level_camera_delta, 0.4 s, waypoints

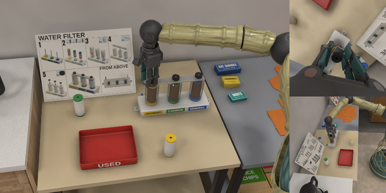R 41 953 1088, 0 100 0, -43 0 91, 34. Camera 1132, 2 70 72, 100 -2 0

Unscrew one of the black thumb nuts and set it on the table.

R513499515500499500499
